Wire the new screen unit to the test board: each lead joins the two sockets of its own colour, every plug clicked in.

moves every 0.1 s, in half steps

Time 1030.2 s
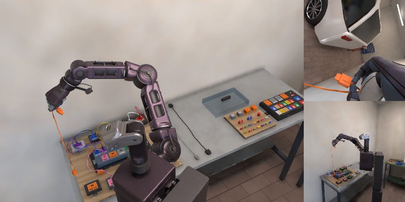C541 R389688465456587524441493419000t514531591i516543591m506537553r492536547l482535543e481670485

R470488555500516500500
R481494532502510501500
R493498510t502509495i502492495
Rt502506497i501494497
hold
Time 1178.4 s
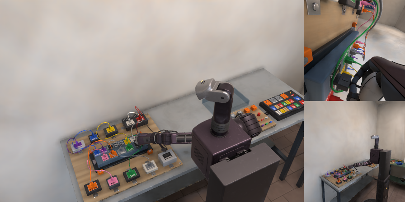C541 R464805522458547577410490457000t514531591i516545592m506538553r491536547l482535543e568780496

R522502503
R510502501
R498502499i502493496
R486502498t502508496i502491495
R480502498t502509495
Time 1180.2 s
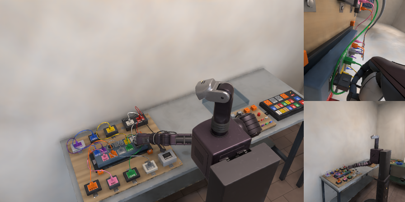C541 R461805522456547577410486458000t514530591i516544592m506538553r491536547l482535543e567781493

R501510498
R501510496
Rt502507497
Rt503508496i502492495
Rt503509495i502491494
Rt503511495i502490494
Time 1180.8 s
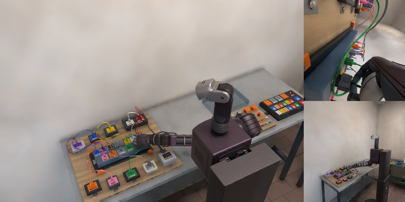C541 R461806522456546577411486458000t513531590i516544592m506538553r491536547l482535543e567781492

Rt503512494i502489493
R502508501t503513493i502488492
R502508501497500503500i502488492
R502510501497496503500
R502512501497490501500
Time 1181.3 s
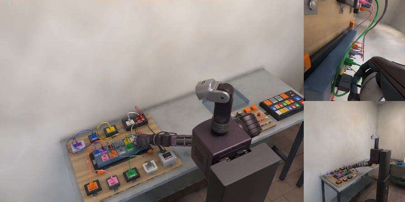C541 R461806522455546576411484457000t512531590i516544592m506538553r491536547l482535543e567782492

R501512503500486500500
R503512503500488500500
R501512503499498497500
R502512501499510497500
R502512501499520497500
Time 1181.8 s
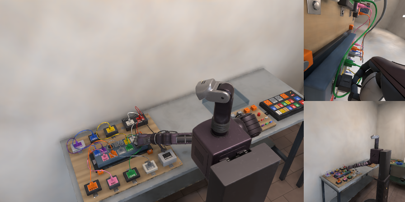C541 R461807522451546574413483453000t512532590i516545592m506538553r491536547l482535543e568780495

R502510501500524500500
R504510501500522500500
R504510501501514498500
R503510503501504498500
R503510503501490498500
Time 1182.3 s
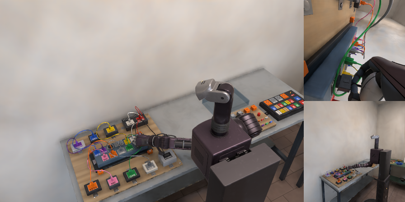C541 R461807522461546580408483465000t512532590i516545592m506538553r491536547l482535543e565784486

R504510501501486498500
R505510504499490497500
R503510503498496499500
hold
hold
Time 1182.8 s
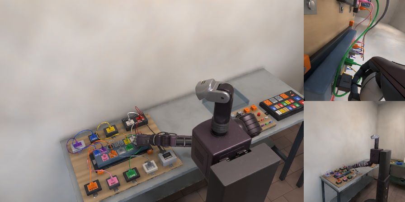C541 R461807522455546577411483458000t512532590i516545592m506538553r491536547l482535543e567782491

R504510501501500498500
hold
R504512501498500499500
R506512502493500502500
R506514502489498503500
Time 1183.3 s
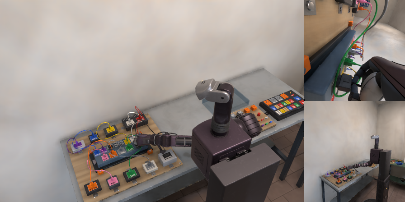C541 R461807522454547575411481458000t512532590i516545592m506538553r491536547l482535543e567782491

R506516502489486501500
R506516502494474500500
R507516504498476499500
hold
R503516503499508497500
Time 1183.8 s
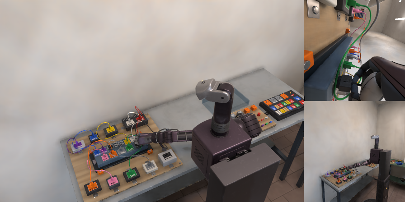C541 R461807521444549567418478448000t511532590i516546592m506538553r491536547l482535543e569777499

R503516503499528497500
R504516501499538497500
R504516501501540498500
R506516502501532498500e477526434
Re491510470
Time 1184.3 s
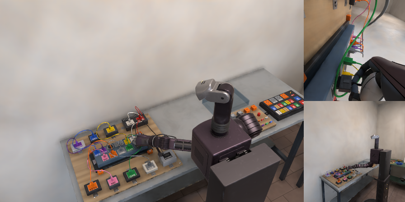C541 R462807521463549579407478471000t511532590i516545592m506538553r491536547l482535543e565785484

R507514504499494497500
R507514504499476497500
R506514506501476498500
R505514504501486498500
hold
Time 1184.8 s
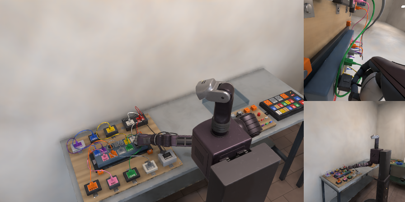C541 R462807522454549574411478459000t512532590i516545592m506538553r491536547l482535543e568782491

hold
hold
R501518503497500497500
R501522503
R503522503497500497500
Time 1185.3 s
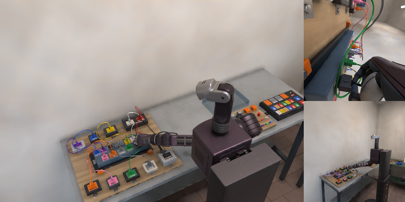C541 R462807521454550573412478459000t511532590i516545592m506538553r491536547l482535543e567782492

R503522503
hold
hold
R503524503497502497500
R503528505494502498500
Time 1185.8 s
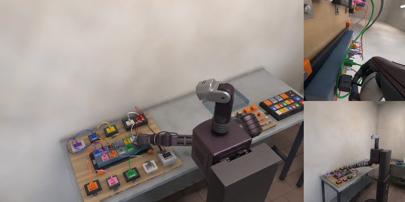C541 R462808521454551572412477460000t511532590i516545591m506538553r491536547l482535543e567781492

hold
R505528504497500497500
hold
hold
R502510501t505511494
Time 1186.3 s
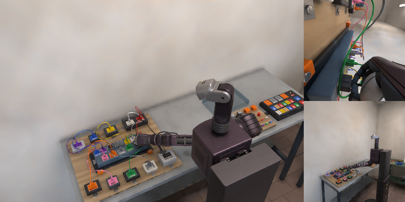C541 R462809522453552571412476460000t511532590i516545591m506538553r491536547l482535543e567781492

R500500500t504507496i501492495m500499502r500500501l500499501
R500500500t504500499i500500499m500500505r500499505l501498505
Rt503495500i499506500m500499508l500499504
Rt502495500i499507500r500499506l500499505
R500500500t502495501i499507500r500499504
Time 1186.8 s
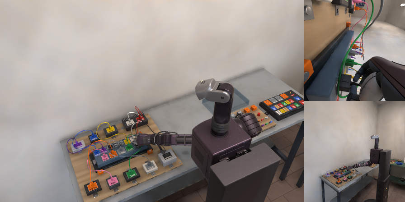C541 R462808522454553571411477460003t513529589i515551591m506537561r492534553l482533548e568781493

Rt502495501i500503500m500500502
Rl500500501
Rt502497501i500499500r500500501
R507498492t502497502
R516490478
R521476467
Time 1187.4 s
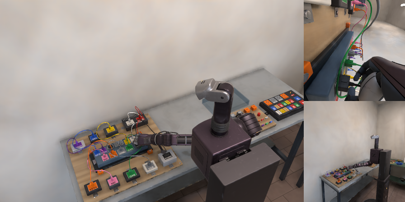C541 R463807520454553572411477460008t515524591i515553591m506537562r492534555l482533550e569782493

R519462468t500501500
R514446477t499502499e515490524
R506424489
R501416496
R499424497
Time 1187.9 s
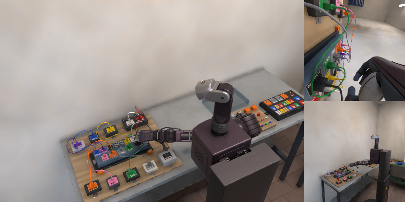C541 R466792515454553571411477460007t515526590i515553591m506537562r492534555l482533550e572779498

R499448497t500501500
R500474500
hold
hold
hold
hold
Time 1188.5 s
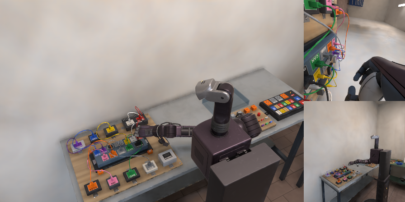C541 R466785515454553571411477460006t515526590i515553591m506537562r492534555l482533550e572776501

B501499505
B502497515
B504494526
B505492535
R500502500 B507491545
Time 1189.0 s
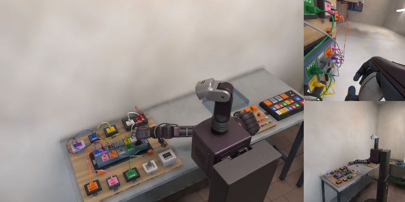C541 R461785511449553568414477454006t515526590i515553591m506537562r492534555l482533550e567776504

B508489554
B510487561
B511486567
B512485573
B512485576
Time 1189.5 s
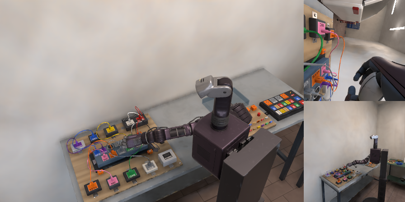C541 R446785495435553554427477435006t515526590i515553591m506537562r492534555l482533550e551776513

B512484580
B512484580
B513484580
B513484578
B512485575
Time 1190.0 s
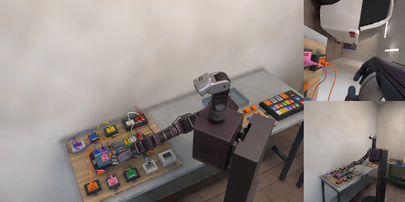C541 R433785469422553533450477417006t515526590i515553591m506537562r492534555l482533550e528776517

B511486570
B510487565
B509488558
B507490548
B506492540
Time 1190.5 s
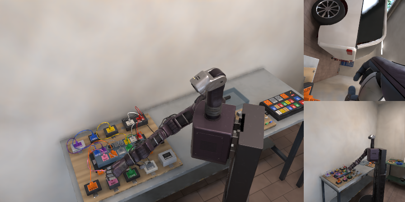C541 R429785447416553514470477407006t515526590i515553591m506537562r492534555l482533550e510776516

B505494531
B503496520
B501498510
hold
hold
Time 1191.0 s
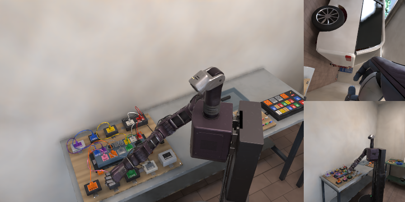C541 R429785440415553508477477406006t515526590i515553591m506537562r492534555l482533550e505776514

hold
R512502521495502490500t500498500i500502500
R527504547489506482500
R541504568484508472500
R546506578481510469500
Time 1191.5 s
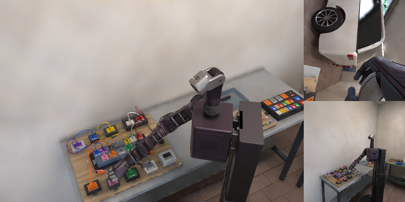C541 R433786446420560507472475407008t515525590i515554591m506537562r492534555l482533550e509776521

R549506583479510466500
R550506586480512464500
R550506586480510464500
R548508585480510464500
R546508584480510464500
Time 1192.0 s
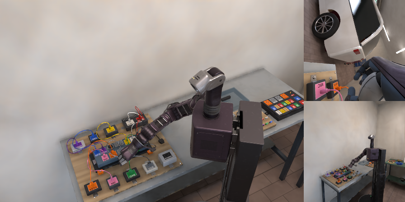C541 R447788468444583500455469416008t515525590i515555591m506537562r492534555l482533550e520772541

R546508584480510464500
R548508585480510464500
R548508587479512466500
R548508587479512466500
R548510585480510464500
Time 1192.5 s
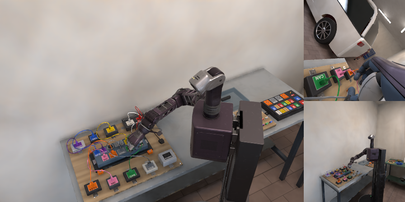C541 R460790489469594489439471426008t515525590i515555591m506537562r492534555l482533550e534759558

R548510585480510464500
R548510587480510464500
R548510585480510464500
R548512587480510464500
R548512585480510464500
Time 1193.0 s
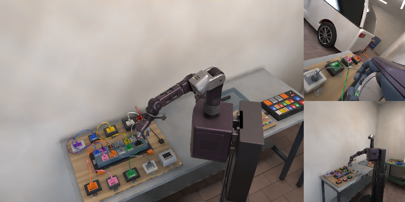C541 R473792510496596474426480436009t515525590i515555591m506537562r492534555l482533550e547744569

R548510585480512464500
R549510583480512464500
R549514583480510464500
R548524585480510464500
R546540578481510467500
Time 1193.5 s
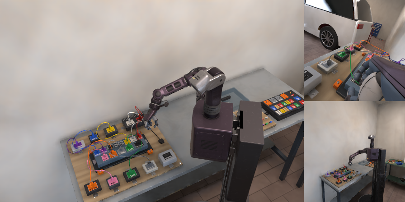C541 R485795531520588457416493446009t515525590i515555591m506537562r492534555l482533550e556736571

R533570559485508474500
R519594531492504485500
R507596511
R504580501501500498500
R501548498
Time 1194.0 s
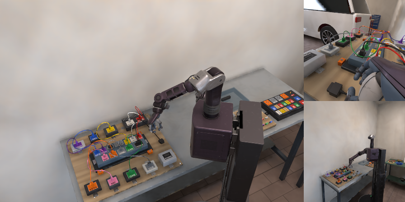C541 R491814539529581450414500450009t515525590i515555591m506537562r492534555l482533550e553747568

hold
R499504497
hold
hold
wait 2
R497498497
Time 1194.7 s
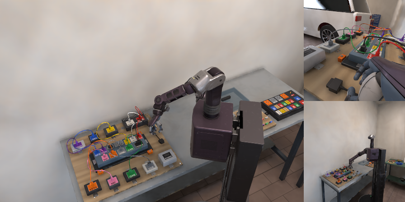C541 R491817539529582450414500450009t515525590i515555591m506537562r492534555l482533550e553748567

hold
hold
hold
R506516487
R512532476502498501500e499508496
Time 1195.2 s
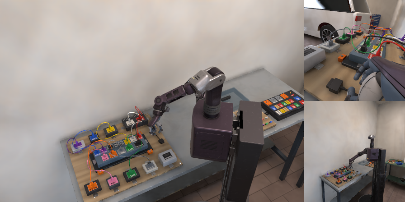C541 R491818538529582450414500450009t515525590i515555591m506537562r492534555l482533550e553749567

R514540471
R510536476
R510528482
R509520486
R505512491
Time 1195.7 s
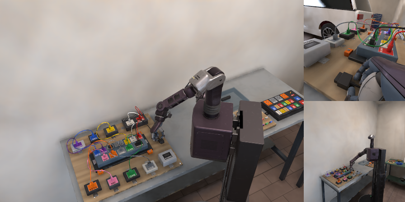C541 R494825534529582451414500449009t515525590i515555591m506537562r492534555l482533550e553752565

hold
hold
Rt499505500i500495500
hold
hold
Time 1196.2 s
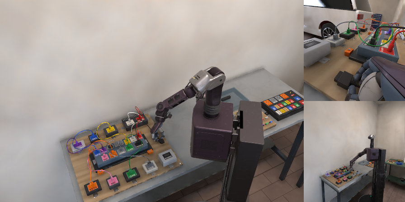C541 R494825533529582451414500449003t515528590i515551591m506537562r492534555l482533550e553752565

Ri501495500
hold
Rt500502500i501495500
Rt499503500i500495500
Rt500499500i500499500
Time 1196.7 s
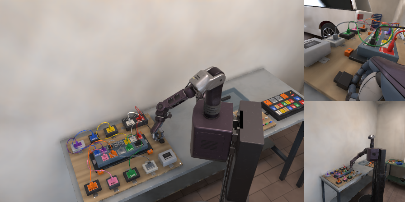C541 R494825533529582451414500449000t515530590i516546592m506537562r492534555l482533550e553752565

Rt500505498i501495497m500500499r500500499
Rt501510495i502490494m500500497r500500497l501500498
Rt501513494i502488493
Rt501512494m500500497
Rm500500497r500500498l501500498
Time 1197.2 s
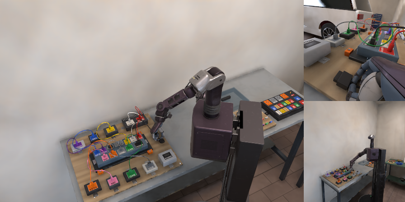C541 R494825533529582451414500449000t515531590i516544592m506537558r492534552l483533547e553752565

Rr500500498
Rm500500497r500500498l500500498
Rr500500498l500500498
hold
R499492497t500509496i501491495m500500498r500500498l500500498
R499466497i501492495r500501498l500501498
R499438497t500506497i500494497m500501498
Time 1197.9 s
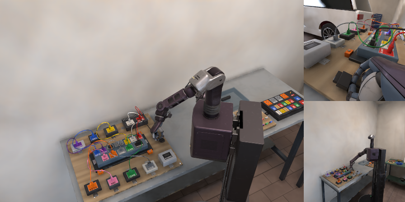C541 R494823533529582451414500449000t515531591i517544592m506537554r492534549l482533544e553750566

R501420498
R501412498t501507496i500493496r500501499l500501500
R501410498t502509496i502492495
R501408498t502510495i502491494
R501408498t502511494i502490493r499501499
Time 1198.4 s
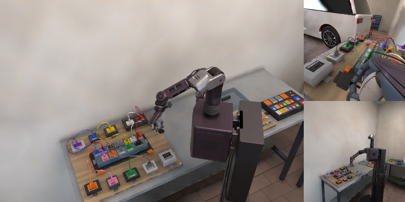C541 R494802533529582451414500449000t514531591i516544592m506538553r492535547l482535543e558736571

R499412497t502512494i503489493
R499424497t502513493i502488492
R499442497
R501468498
Rt502511494i502489493
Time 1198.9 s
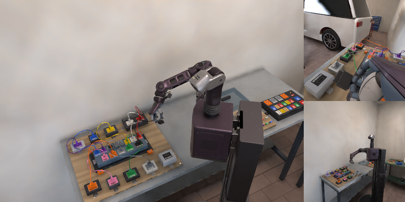C541 R494785533529582451414500449000t514531591i516544592m506538553r491536547l482535543e561727572

Rt501508496i501492495l500500499
Rt501506497i501494497
hold
hold
hold
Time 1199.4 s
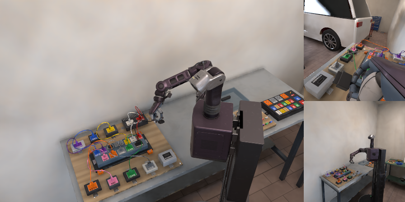C541 R494785533529582451414500449000t514531591i517544592m506538553r491536547l481535542e561727572

R499502497
hold
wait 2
B500501499
B500507496
B501516490
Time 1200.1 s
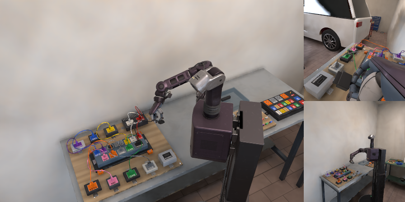C541 R494786532529582451414500450000t514531591i517544592m506538553r491536547l481535542e561727571

B502527483
B503536477
B503544473
B504551468
B505557464
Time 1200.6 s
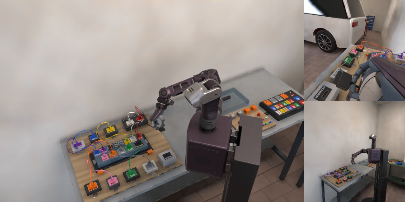C541 R494785519524582449410500457000t514531591i517544592m506538553r491536547l481535542e565727551

B505561461
B505565459
B506568457
B507569456
B506568457
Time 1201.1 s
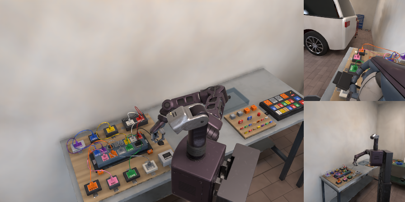C541 R492785492515582445404500473000t514531591i517544592m506538553r491536547l481535542e568727516

B506566458
B506562461
B505558463
B504551467
B503545471
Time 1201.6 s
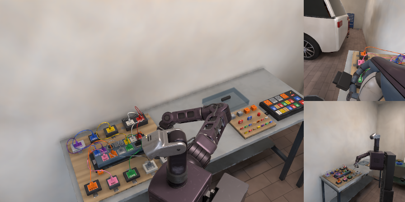C541 R487785472508582444401500487000t514531591i517544592m506538553r491536547l481535542e565727484

B503537477
B502529482
B501519488
B500509494
hold
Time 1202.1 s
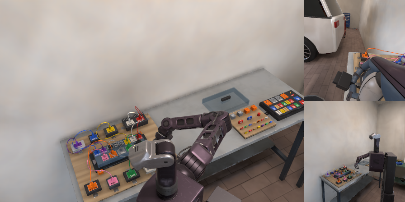C541 R485785464505582443400500492000t514531591i517544592m506538553r491536547l481535542e563727470

hold
hold
hold
R501498503510498503500
R505498510522498505500
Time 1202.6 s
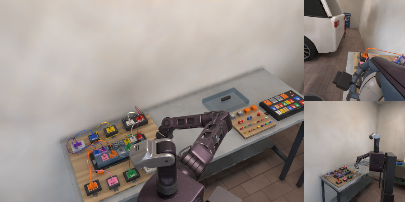C541 R485785466504584446400499491000t514531591i517544592m506538553r491536547l481535542e563727470

R509496518531496508500
R512496521537494510500
R512496521539494510500
R515498519541494511500
R512496521541494511500
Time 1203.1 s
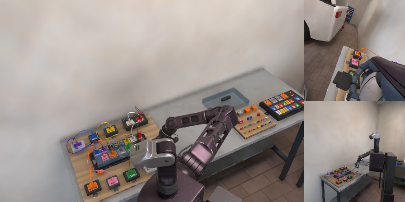C541 R488785472498597475401495486000t514531591i517544592m506538553r491536547l481535542e567717468

R512496521541494511500
R512498521539494510500
R514500521539496510500
R514500521539496510500
R512498521541494511500
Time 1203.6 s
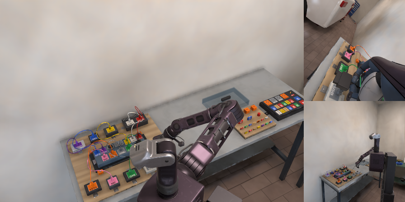C541 R491785479490599508403492479000t514531591i517544592m506538553r491536547l481535542e570707465

R512498521541494511500
R514500521539494510500
R514500521539496508500
R514500521541496509500
R513500519541494511500
